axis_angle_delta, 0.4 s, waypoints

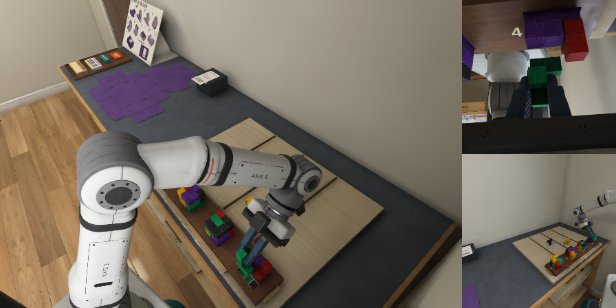R 331 -196 108, -69 17 -71, -24 -97 0, 18. Camera 88 -397 725, 54 49 -69, 62 -78 -6

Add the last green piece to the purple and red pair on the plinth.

position: 0.1 0.0 -2.8; gripper: 1.1
